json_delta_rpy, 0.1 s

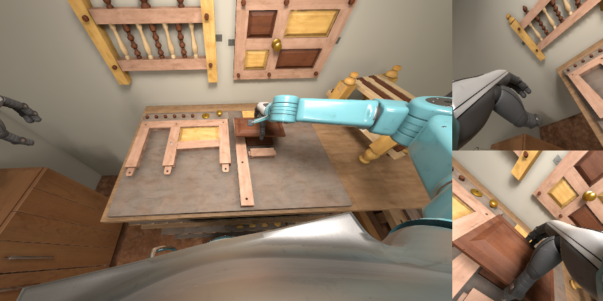R 530 -238 116, 12 -2 -99, 98 -16 13, 96, tips 16 -24 117, 22 87 126, 4 87 127. L 470 421 287, 21 2 -98, -97 -10 -21, 54, tips 15 -12 125, 21 -81 126, 4 -82 125. Base. Head -11 55. Camera 115 -14 568, 56 -11 -82, -20 -98 0

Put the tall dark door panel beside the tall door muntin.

{"right": {"position": {"x": -10.3, "y": 22.2, "z": -0.1}, "grip": 0.85}}
